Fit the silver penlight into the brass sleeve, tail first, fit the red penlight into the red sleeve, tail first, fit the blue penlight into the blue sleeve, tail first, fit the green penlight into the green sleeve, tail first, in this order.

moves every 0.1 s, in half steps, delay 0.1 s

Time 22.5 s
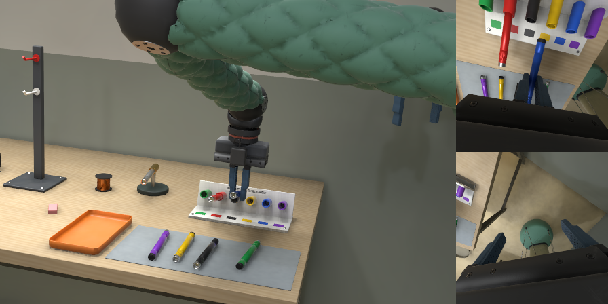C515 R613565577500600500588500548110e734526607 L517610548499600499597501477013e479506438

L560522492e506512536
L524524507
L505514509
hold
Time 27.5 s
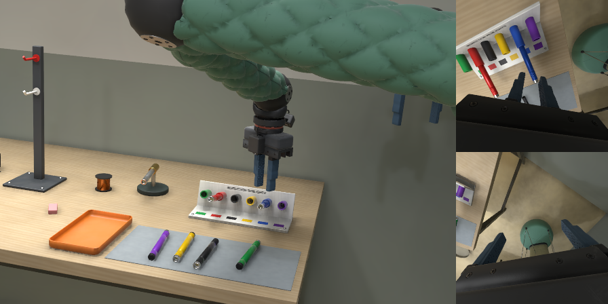C515 R612565577500600500588500548110e734526607 L526605554503600502556500417028e479506441

L498502471501564497500e497506490
L499502473501564497500e496512489
L499504473501564497500e497512490
L498502471498564497500e498510497
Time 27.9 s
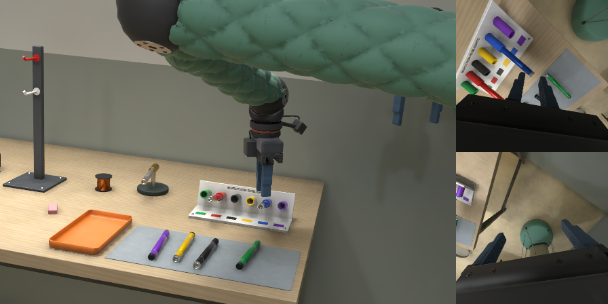C515 R613565577500600500588500548110e734526607 L525606548506600500509500400028e478507436

L498500471498564497500e499512498
L499500473498564497500e499508498
L498502471498564497500e499508498
L496500472500564496500e500506500
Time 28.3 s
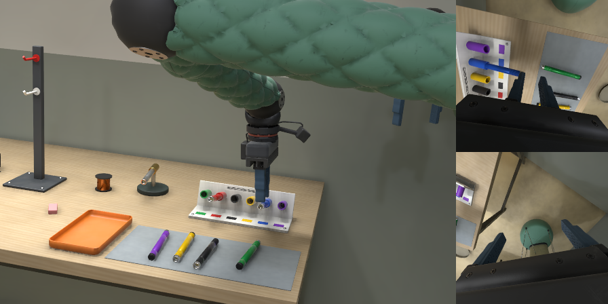C515 R613565577500600500588500548110e734526607 L524607542508600496461499408028e478508432

L498502471500564496500
L498502471499564498500
L496502472497564499500
L496500472496562500500e501500511
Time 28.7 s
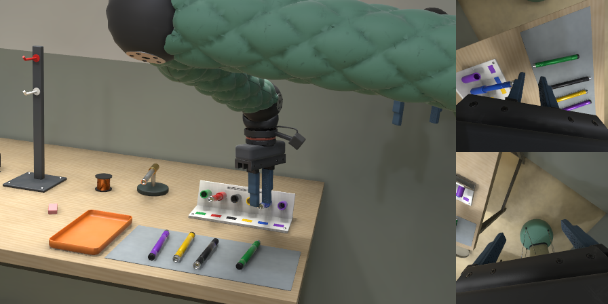C515 R613565577500600500588500548110e734526607 L523608536507599491422500438028e477509429

L495502471496564500500e501496511
L494500473497564499500e501500506
L495502471497566499500e501504502
L496502472496564500500e500504504
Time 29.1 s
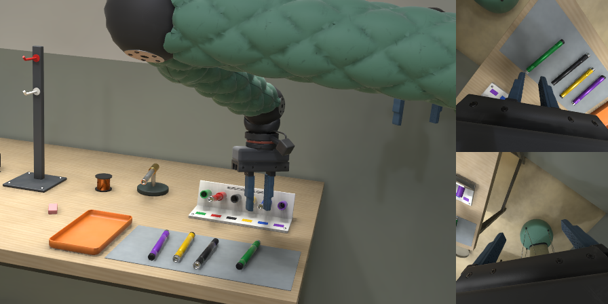C515 R613566577500600500588500548110e734526607 L522609530502599486402500483028e477508427

L494506473496562500500e500506504
L493532472496554500500e498510505
L493556472497542499500e500522512
L497552481498524501500
